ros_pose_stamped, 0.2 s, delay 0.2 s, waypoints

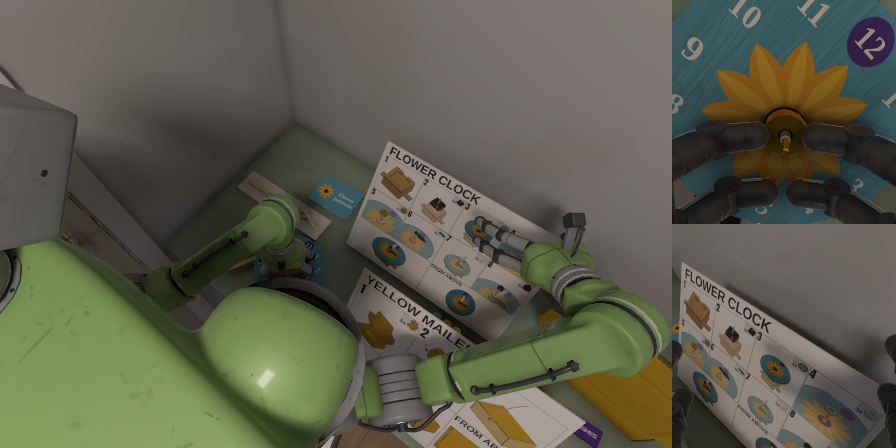R 460 -419 360, 74 35 -57, 43 -90 0, 126, tips 18 -74 147, 18 74 147, -18 74 147, -18 -74 147. L 337 -4 62, -1 0 -100, 42 -91 0, 19, tips 18 18 130, 18 -17 130, -18 -11 127, -18 9 127. Base. Camera 39 -274 991, 43 21 -88, 40 -92 -2
right_pose: {position: {x: 0.4598, y: -0.4185, z: 0.3604}, orientation: {x: -0.865, y: -0.194, z: -0.452, w: 0.103}}
right_gripper: {position: 0.1261}
right_thumb: {thumb_x: 0.0184, thumb_y: -0.0738, thumb_z: 0.1467}
right_index: {index_x: 0.0184, index_y: 0.0737, index_z: 0.1467}
right_middle: {middle_x: -0.0184, middle_y: 0.0737, middle_z: 0.1467}
right_ring: {ring_x: -0.0184, ring_y: -0.0737, ring_z: 0.1467}
left_pose: {position: {x: 0.3366, y: -0.0039, z: 0.0624}, orientation: {x: -0.977, y: -0.215, z: 0.004, w: 0.001}}
left_gripper: {position: 0.0186}
left_thumb: {thumb_x: 0.0183, thumb_y: 0.0176, thumb_z: 0.1303}
left_index: {index_x: 0.0184, index_y: -0.0170, index_z: 0.1300}
left_middle: {middle_x: -0.0184, middle_y: -0.0106, middle_z: 0.1271}
left_ring: {ring_x: -0.0184, ring_y: 0.0095, ring_z: 0.1270}
base: {forward: 0.0000, left: 0.0000, turn_left: 0.000}

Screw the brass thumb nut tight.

right_pose: {position: {x: 0.4599, y: -0.4183, z: 0.3604}, orientation: {x: -0.865, y: -0.194, z: -0.452, w: 0.103}}
right_index: {index_x: 0.0184, index_y: 0.0736, index_z: 0.1467}
right_middle: {middle_x: -0.0184, middle_y: 0.0736, middle_z: 0.1467}
left_pose: {position: {x: 0.3375, y: -0.0048, z: 0.0615}, orientation: {x: -0.969, y: -0.248, z: 0.005, w: 0.002}}
left_gripper: {position: 0.0180}
left_thumb: {thumb_x: 0.0183, thumb_y: 0.0182, thumb_z: 0.1299}
left_index: {index_x: 0.0184, index_y: -0.0170, index_z: 0.1301}
left_middle: {middle_x: -0.0184, middle_y: -0.0105, middle_z: 0.1272}
left_ring: {ring_x: -0.0184, ring_y: 0.0100, ring_z: 0.1271}
base: {forward: 0.0001, left: 0.0000, turn_left: 0.000}
